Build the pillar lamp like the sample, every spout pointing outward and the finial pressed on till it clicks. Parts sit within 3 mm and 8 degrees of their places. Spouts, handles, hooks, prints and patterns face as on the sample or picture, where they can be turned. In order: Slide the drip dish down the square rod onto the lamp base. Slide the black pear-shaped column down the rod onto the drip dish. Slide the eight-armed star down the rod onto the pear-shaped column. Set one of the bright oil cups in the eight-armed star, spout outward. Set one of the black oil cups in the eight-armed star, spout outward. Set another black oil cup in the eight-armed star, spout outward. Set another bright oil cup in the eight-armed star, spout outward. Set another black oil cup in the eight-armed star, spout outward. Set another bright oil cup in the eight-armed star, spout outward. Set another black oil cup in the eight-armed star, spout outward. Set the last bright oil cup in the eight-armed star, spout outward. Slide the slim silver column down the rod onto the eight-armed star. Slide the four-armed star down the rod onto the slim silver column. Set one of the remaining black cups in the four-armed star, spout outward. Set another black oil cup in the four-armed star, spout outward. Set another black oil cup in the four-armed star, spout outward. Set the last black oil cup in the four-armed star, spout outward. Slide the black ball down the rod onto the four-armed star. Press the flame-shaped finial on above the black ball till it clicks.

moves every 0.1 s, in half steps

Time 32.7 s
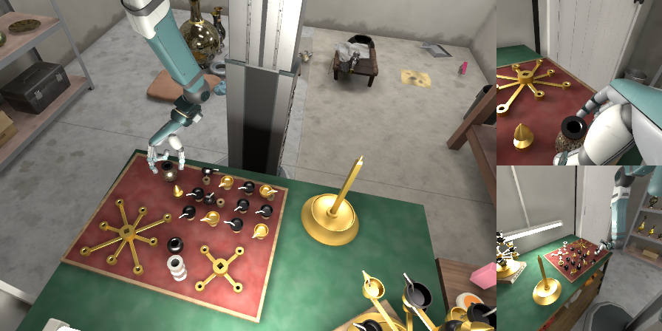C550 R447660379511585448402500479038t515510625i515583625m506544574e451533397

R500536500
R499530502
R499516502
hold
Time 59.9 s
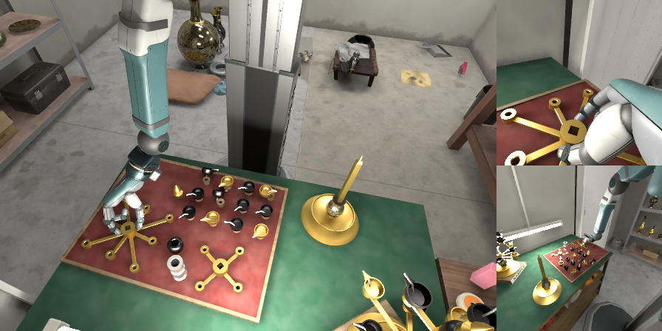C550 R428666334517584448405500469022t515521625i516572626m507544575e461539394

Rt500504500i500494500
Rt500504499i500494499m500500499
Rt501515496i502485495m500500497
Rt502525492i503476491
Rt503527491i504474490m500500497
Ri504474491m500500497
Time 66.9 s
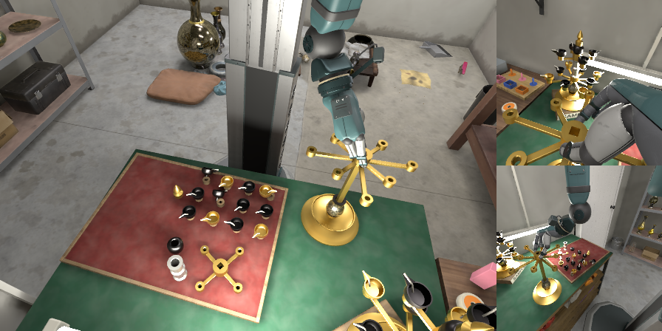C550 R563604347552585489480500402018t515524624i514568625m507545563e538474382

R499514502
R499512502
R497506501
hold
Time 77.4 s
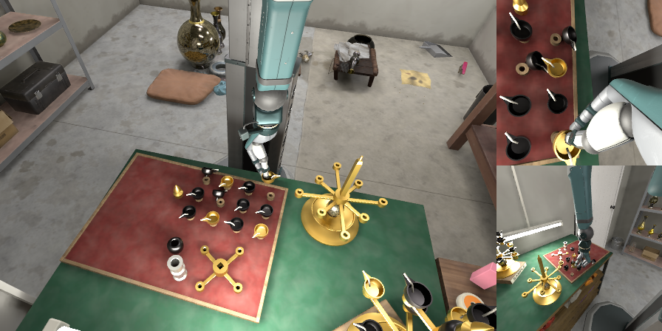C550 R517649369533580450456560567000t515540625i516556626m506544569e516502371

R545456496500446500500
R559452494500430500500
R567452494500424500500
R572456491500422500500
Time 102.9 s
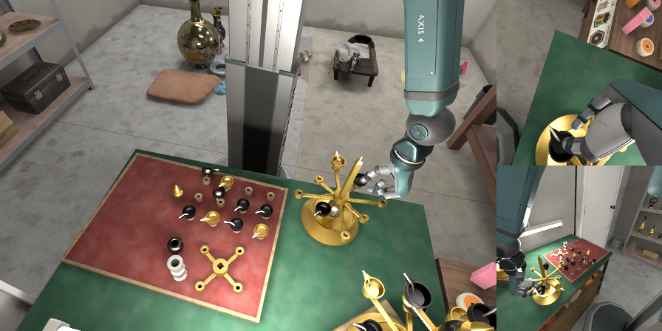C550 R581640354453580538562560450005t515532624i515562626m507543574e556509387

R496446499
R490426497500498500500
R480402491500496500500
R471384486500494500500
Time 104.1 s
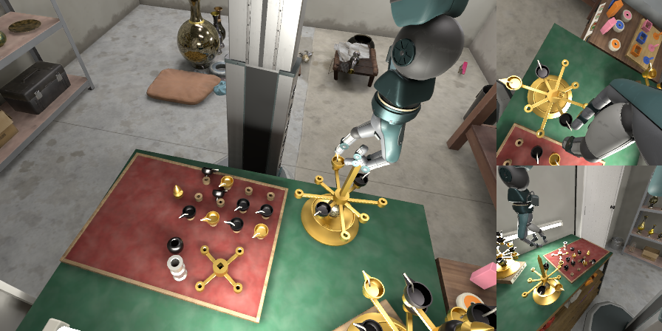C550 R549601340447580529570560462005t515532624i515562626m507543574e536469383

R419602472500488500500
R422606475500488500500
R424606476500488500500
R424608476498488499500
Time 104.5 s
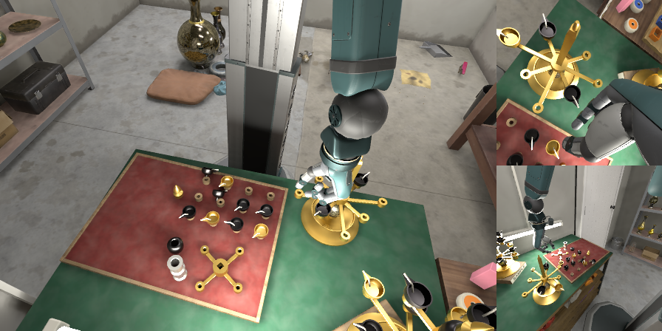C550 R533623335445580525573561468005t515532624i515562626m507543574e528487375

R429610479498488499500
R436614484498490499500
R452608487498492499500
R465598491498494499500
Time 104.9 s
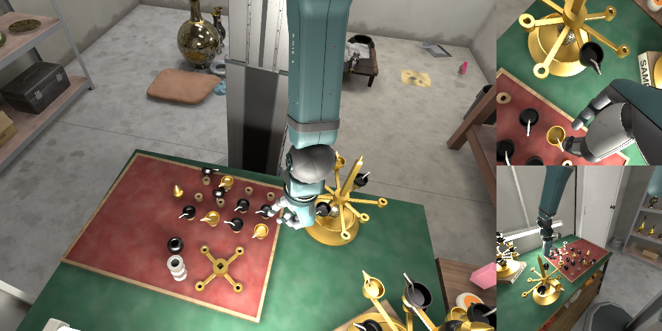C550 R521645331443580521575560473005t515532624i515562626m507543574e520509372

R482574496
R494548498
R501522498
hold
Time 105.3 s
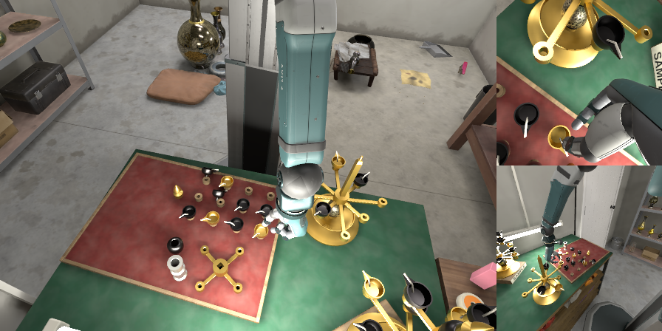C550 R519654331443580520575560473005t515532624i515562626m507543574e518522374

hold
hold
R500514500
R499528502
R497538503
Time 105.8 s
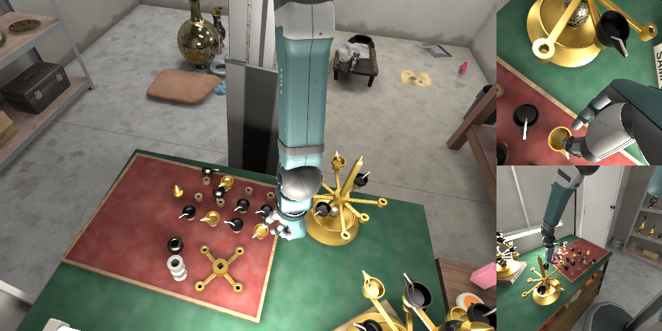C550 R519656331443580520575560473005t515532624i515562626m507543574e518525375

R496538501
R496534501
R496528501
R497518501
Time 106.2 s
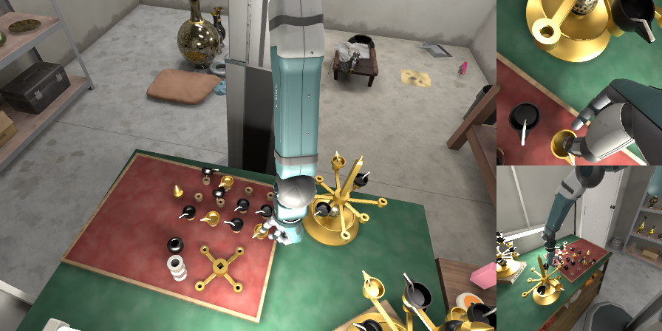C550 R518664331443580520575560473005t515532624i515562626m507543574e517534378

hold
hold
hold
hold
Rt500504500i501494500
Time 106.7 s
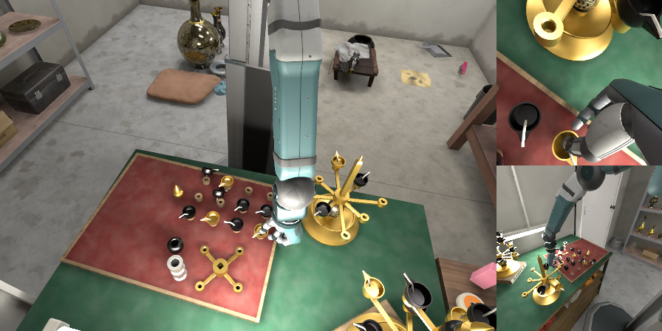C550 R518665331443580520575560473005t515532624i515562626m507543574e517536379

hold
Ri501494500
Rt500504500i501494499
Ri501494499
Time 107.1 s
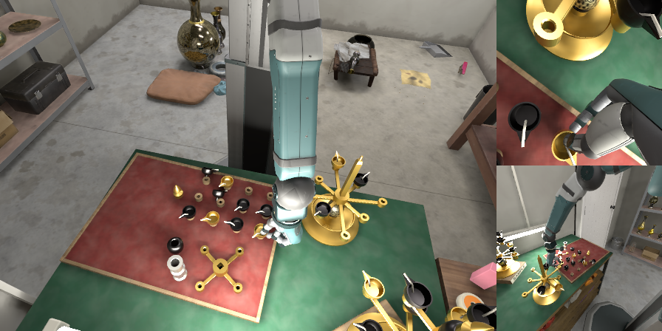C550 R518665331443580520575560473000t515536624i517555626m507543574e517536379

Rt499500500i500498499
Rt500502499i500496499m500500499
Rm500500498
Rt501504499m500500497
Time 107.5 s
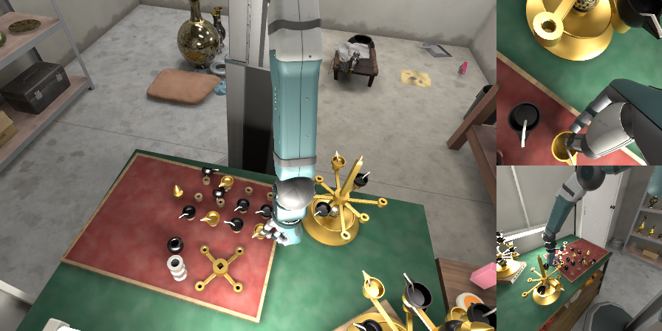C550 R518665331443580520575560473000t515536624i516554626m507543572e517536379

Ri501496499
Rm500500498
Rt500503499m500500498
R500498500
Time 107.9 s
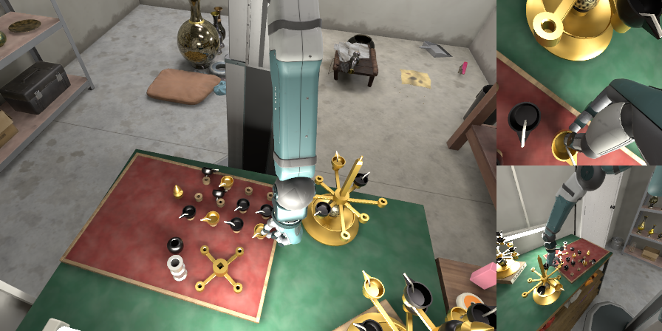C550 R518665331443580520575560473000t515537624i517554626m507543570e517536379

R500488500
R503476499
R503456499
R504440499
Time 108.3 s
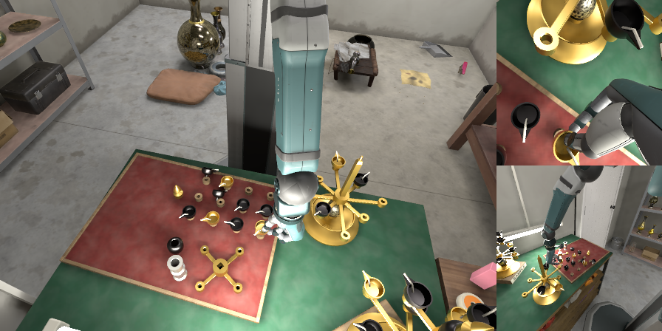C550 R519658331443580520575560473000t515537624i517554626m507543569e518529376

R504442499
R502456501
R500476500
hold
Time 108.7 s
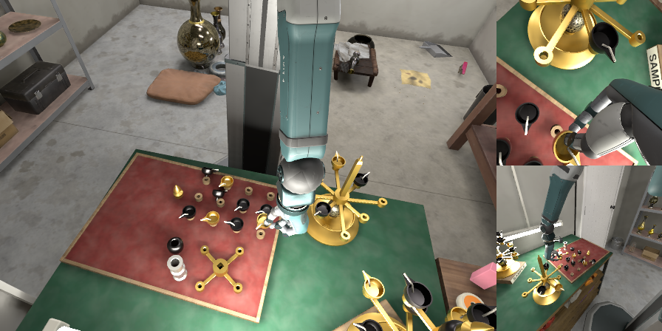C550 R519651331443580520575560473000t515537624i517554626m507543569e518518373

R500500500502500501500
hold
hold
R502486501
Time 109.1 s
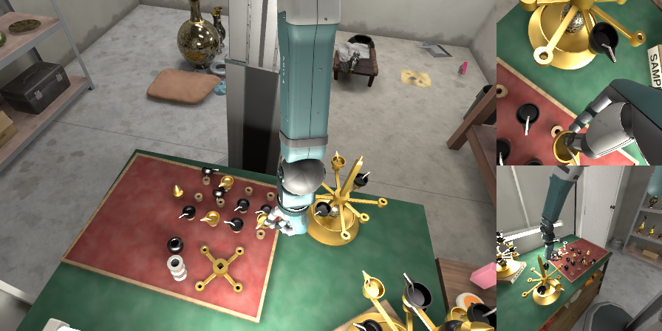C550 R519651331443580520575560473000t515537624i517554626m507543569e518518373

R504470499500498500500
R520448496500492500500
R538432493500486500500
R561418488500478500500
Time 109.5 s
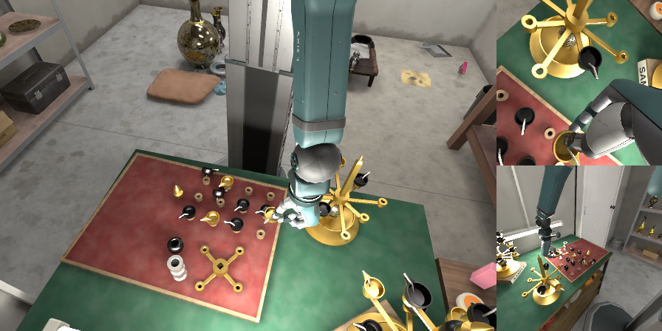C550 R525640330442580516577560478000t515537624i517554626m507543569e521509372

R578418485500470500500
R600438484502462501500
R612466483502458501500
R621492484500456500500
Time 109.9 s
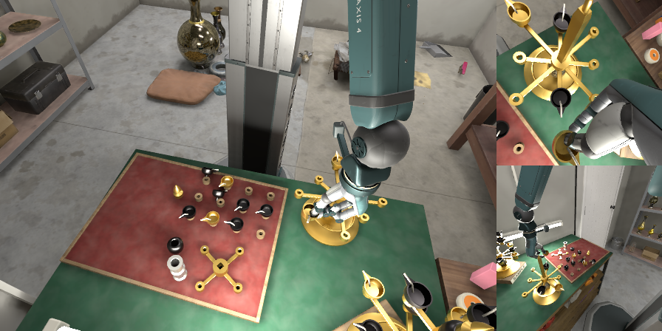C550 R545629326440580500580560500000t515537624i517554626m507543569e533501375

R618510485500458500500
R602524489500464500500
R578534491500474500500
R544536495500486500500
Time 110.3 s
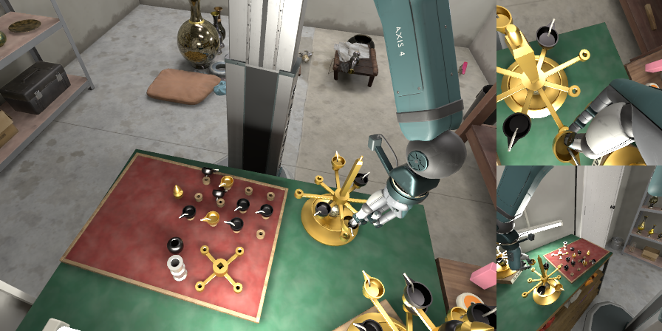C550 R565634323441580487578560519000t515537624i517554626m507543569e543515380

R515532499
R500520500498498499500
Rt501502500
hold
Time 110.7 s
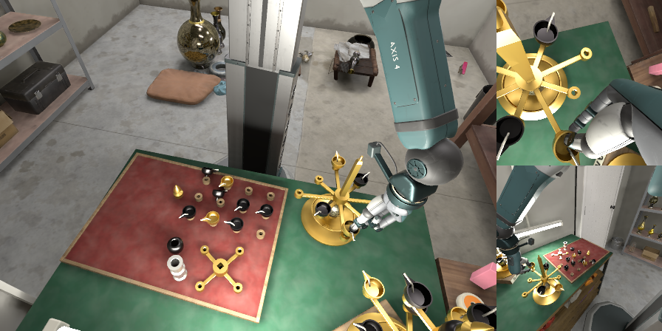C550 R565637323442580486577560519000t515537624i517554626m507543569e543522382

hold
R501506498
R501512498
R500514500
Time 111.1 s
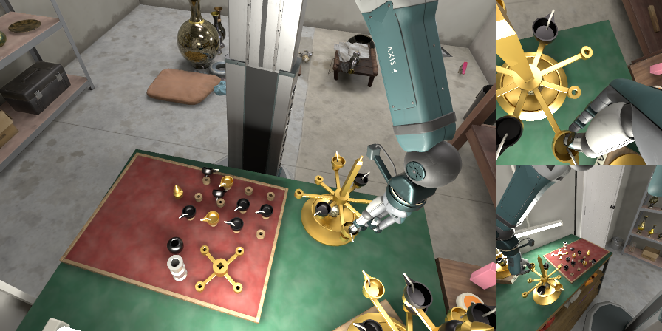C550 R566639323442580486577560519000t516537624i517554626m507543569e543524383

R500512500
R498514499
R498512499500502500500
R498508499
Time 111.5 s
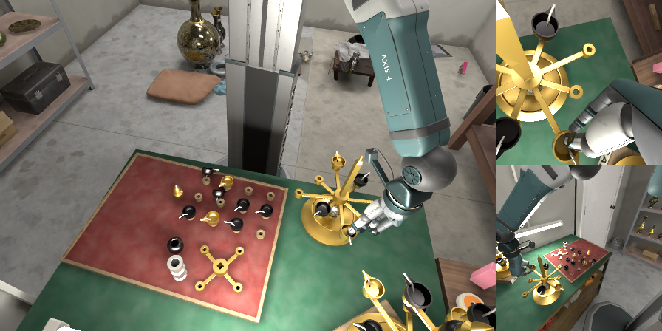C550 R565642323441580486578560519000t516537624i517554626m507543569e542529384

hold
hold
hold
Rt501502499i500498499
Rt500501500i500501500
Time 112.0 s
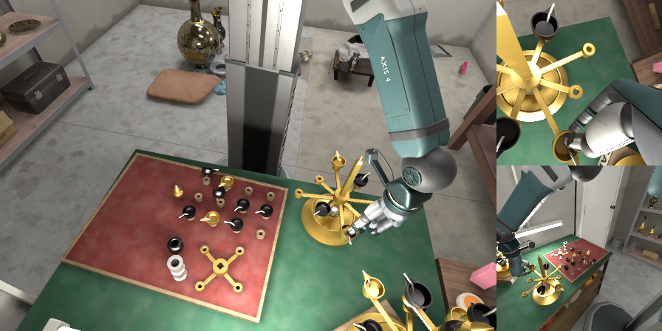C550 R565642323441580486578560519000t516537624i517553626m507543569e542530384

Rt500498500i500502500
Rt500495500i500504500
Rt500493500i499508500m500500501
Rt500495500i499506500m500500503
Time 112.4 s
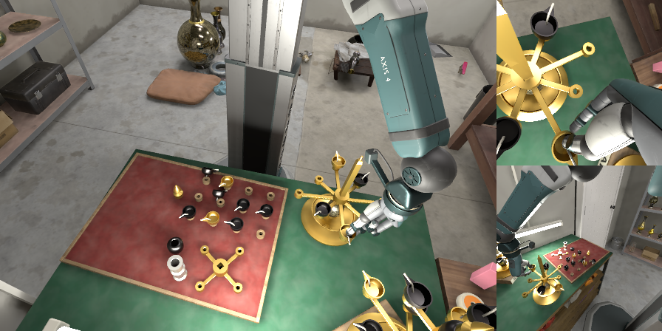C550 R565642323441580486578560519003t516533624i517557626m507543569e542530384

Rt499500500m500500502
Rm500500502
R499492502m500500502
R500478500t500501500
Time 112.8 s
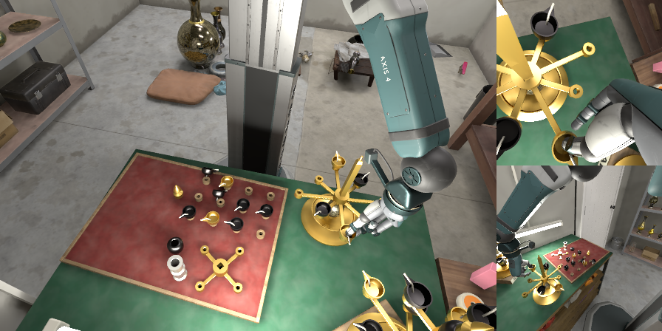C550 R565642323441580486578560519005t515532624i516561626m507543572e542529384

R494458500500506500500m499500502
R482442505500514500500
R456438513500534500500
R425446524500558500500
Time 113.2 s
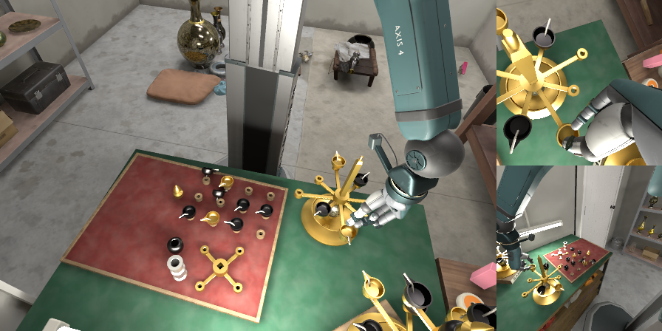C550 R561631324440580492579560510005t515533624i516561626m506543574e542511379

R404462532500576500500
R399478535502584501500
R400500537502584501500
R402518538502584501500
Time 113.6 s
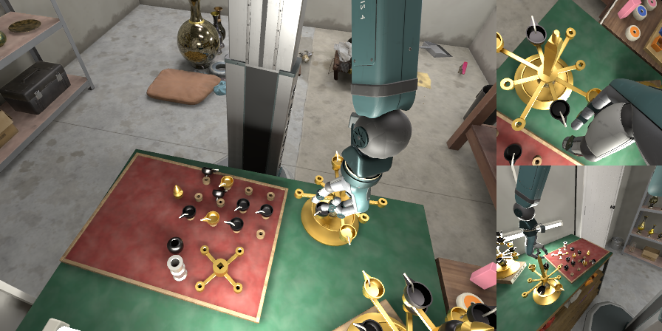C550 R542626332446580525572560466005t515533624i516561626m506543574e532496375

R410546539500578500500
R420578535500570500500
R431600531500560500500
R446602525500548500500
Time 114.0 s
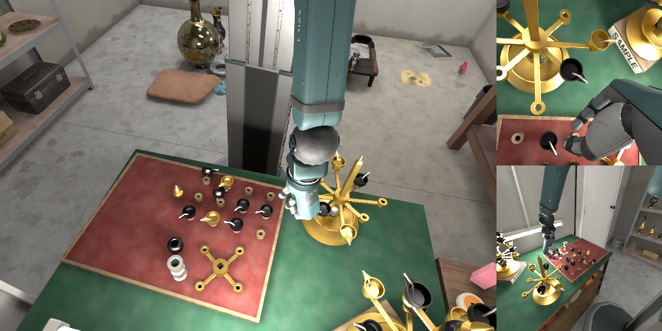C550 R526640340465580549547560435005t515533624i516561626m506543574e520503372

R463584518500534500500
R477560512500520500500
R490534505498510499500
R497514501
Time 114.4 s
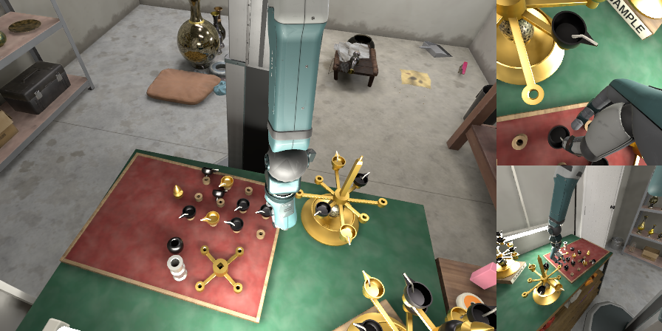C550 R520654343474580555534561428005t515533624i516561626m506543574e516516372

hold
hold
hold
hold
R500514500
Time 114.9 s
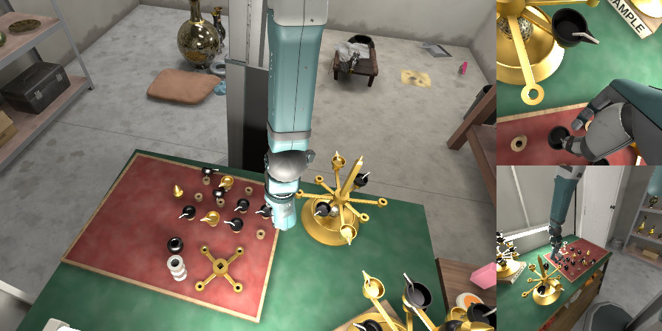C550 R520654343474580554534560428005t515533624i516561626m506543574e516516372

R499528502
R499538504
R497536503
R496534505
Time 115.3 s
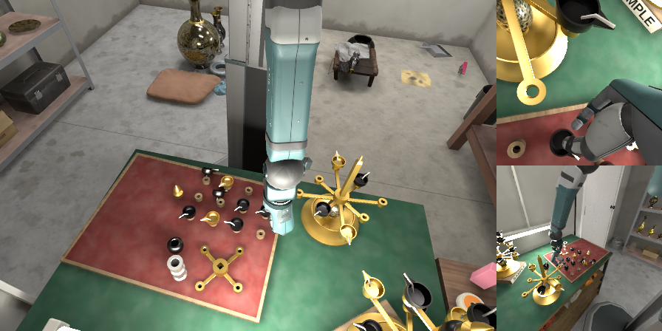C550 R520662343474580554534560428005t515533624i516561626m506543574e516523374

R498530506
R499518504
R500506500
hold
hold
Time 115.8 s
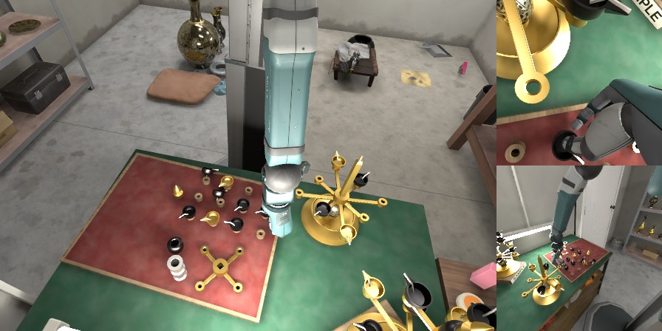C550 R520665344474580554534560428005t515533624i516561626m506543574e515527375

Rt500505500i500494500
hold
Rt500505500i500494500
Rt500505500i501493500
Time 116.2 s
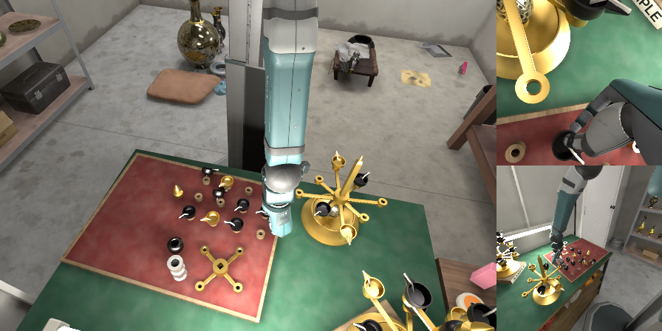C550 R520665344474580554534560428000t515537625i516556626m506543574e515527375

Rt500505500
Rt501503499m500500499
Ri501496498m501500498
Rm501500497
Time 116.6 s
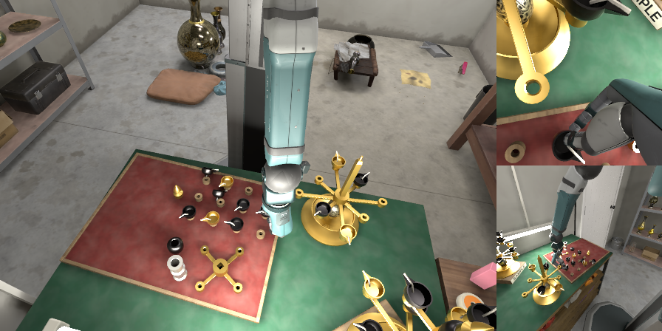C550 R520665344474580554534560428000t515538625i517554626m506543573e515527375

R500498500t500503499m500500497
R500488500i500497499
R501476498
R501456496
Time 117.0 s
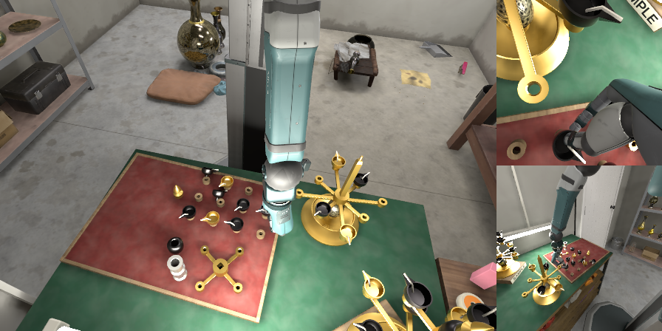C550 R520662343474580554534560428000t515538624i516555626m506543570e515525374

R502442494
R502442494m500500499
R501456498
R500476500
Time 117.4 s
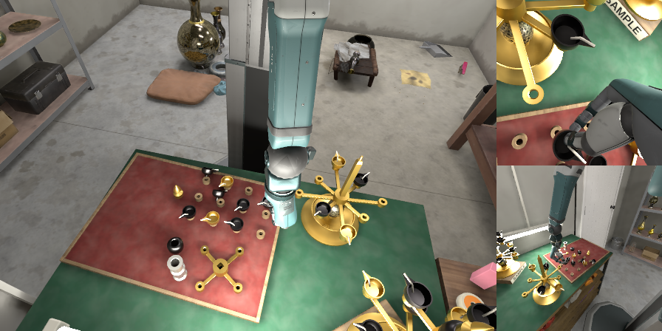C550 R520651343474580554534560428000t515538624i516555626m506543570e516513372

hold
hold
hold
R504486501500506500500
R510470503500514500500
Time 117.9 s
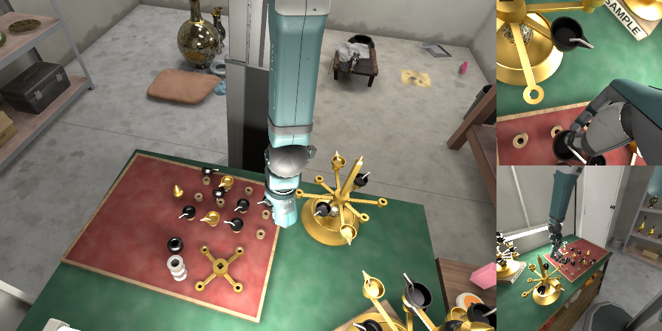C550 R521650343475580555533560427000t515538624i516555626m506543570e516511372

R521446507500530500500
R532430510502548501500
R541422515502564501500
R545430523500574500500
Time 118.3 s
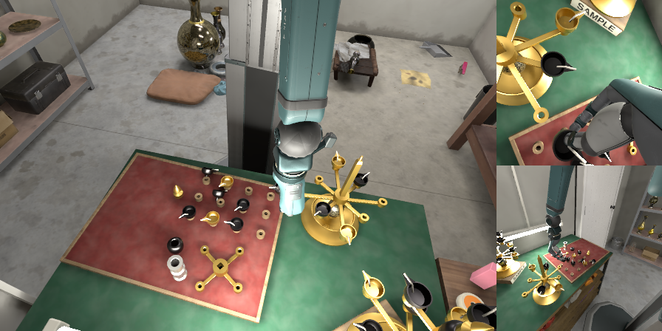C550 R527637345493580560510560421000t515538624i516555626m506543570e519497372

R548448528500578500500
R550470533502578501500
R551488537502578501500
R552500540500578500500
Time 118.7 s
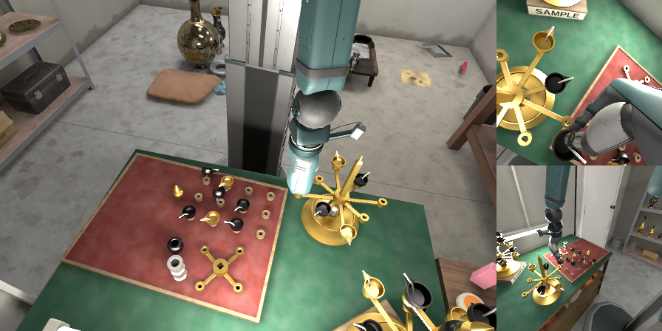C550 R539630351525580555467560427000t515538624i516555626m506543570e525488374

R549514539500570500500
R542526534500558500500
R525534521500536500500
R510532509
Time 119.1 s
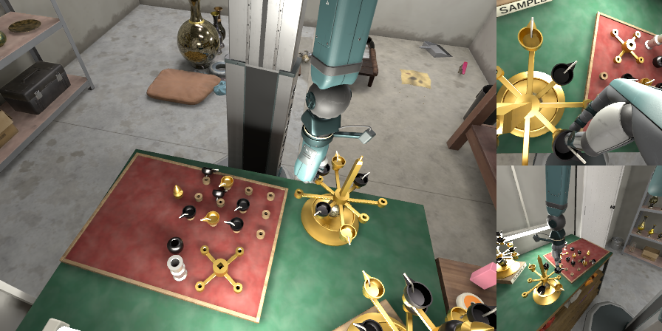C550 R548635358545580540441560446000t515538624i516555626m506543570e532490375

R502520501
hold
R500500500500500500500
hold
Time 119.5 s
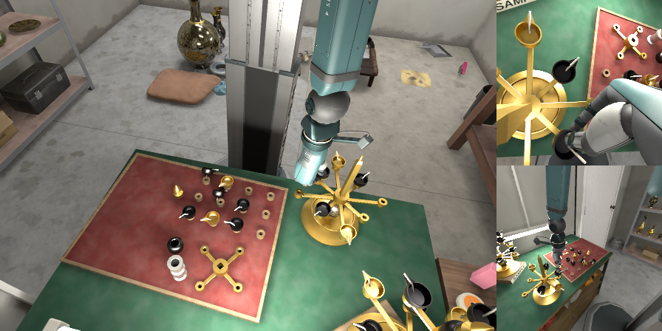C550 R548637358545580540440560447000t515538624i516555626m506543570e533492375

R498500499
R496506499
R496510501500498500500
R497514501
